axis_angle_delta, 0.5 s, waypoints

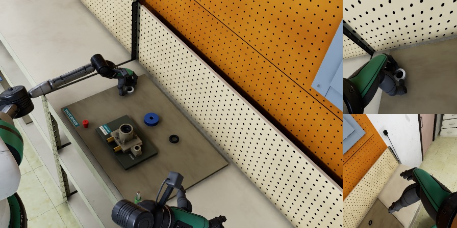R 550 -150 434, 44 70 -56, 70 -66 -28, 96, tips 15 -12 123, 21 106 124, 4 106 125, -13 107 122, -28 104 102. L 504 644 13, 18 -19 -96, -71 -71 1, 20, tips 17 -22 106, 17 -70 107, 6 -44 73, -10 -40 65, -21 -39 58. Base. Camera 321 -584 1261, 20 64 -74, 98 -20 8

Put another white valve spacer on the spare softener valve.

right position: 0.0 0.0 0.0
left position: 0.0 0.0 1.6; gripper: 0.5; thumb: 0.0 -0.6 -0.1; index: 0.1 0.7 -0.1; middle: 0.0 0.0 -0.6; ring: 0.0 0.0 -0.5; little: 0.1 0.0 -0.4
